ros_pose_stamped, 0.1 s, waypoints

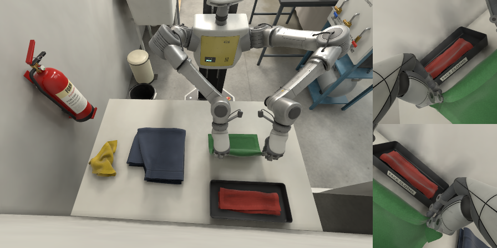R 757 1 144, -1 0 -100, 100 9 -1, 0, tips 17 40 135, 25 56 136, 5 53 136, -11 51 132. L 755 199 143, -1 0 -100, -99 12 1, 0, tips 17 -41 136, 21 -55 136, 6 -55 137, -12 -51 131. Base. Camera 1043 -111 919, -48 -6 -87, -6 100 -4
right_pose: {position: {x: 0.7571, y: 0.0011, z: 0.1438}, orientation: {x: -0.674, y: -0.739, z: 0.003, w: 0.002}}
right_gripper: {position: 0.0000}
right_thumb: {thumb_x: 0.0168, thumb_y: 0.0400, thumb_z: 0.1348}
right_index: {index_x: 0.0246, index_y: 0.0559, index_z: 0.1357}
right_middle: {middle_x: 0.0053, middle_y: 0.0532, middle_z: 0.1360}
right_ring: {ring_x: -0.0111, ring_y: 0.0514, ring_z: 0.1315}
left_pose: {position: {x: 0.7551, y: 0.1988, z: 0.1434}, orientation: {x: 0.664, y: -0.748, z: -0.002, w: 0.004}}
left_gripper: {position: 0.0000}
left_thumb: {thumb_x: 0.0168, thumb_y: -0.0410, thumb_z: 0.1358}
left_index: {index_x: 0.0206, index_y: -0.0548, index_z: 0.1356}
left_middle: {middle_x: 0.0063, middle_y: -0.0549, middle_z: 0.1370}
left_ring: {ring_x: -0.0117, ring_y: -0.0508, ring_z: 0.1314}
base: {forward: 0.0000, left: 0.0000, turn_left: 0.000}

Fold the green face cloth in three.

right_pose: {position: {x: 0.7863, y: 0.0020, z: 0.1112}, orientation: {x: -0.676, y: -0.737, z: -0.002, w: -0.002}}
right_gripper: {position: 0.0007}
right_thumb: {thumb_x: 0.0194, thumb_y: 0.0651, thumb_z: 0.1250}
right_index: {index_x: 0.0218, index_y: 0.0423, index_z: 0.1297}
right_middle: {middle_x: 0.0054, middle_y: 0.0443, middle_z: 0.1313}
left_pose: {position: {x: 0.7842, y: 0.1996, z: 0.1109}, orientation: {x: 0.661, y: -0.750, z: 0.001, w: -0.001}}
left_gripper: {position: 0.0005}
left_thumb: {thumb_x: 0.0207, thumb_y: -0.0696, thumb_z: 0.1247}
left_index: {index_x: 0.0209, index_y: -0.0393, index_z: 0.1298}
left_middle: {middle_x: 0.0057, middle_y: -0.0440, middle_z: 0.1312}
left_ring: {ring_x: -0.0117, ring_y: -0.0516, ring_z: 0.1314}
base: {forward: 0.0004, left: 0.0000, turn_left: 0.000}
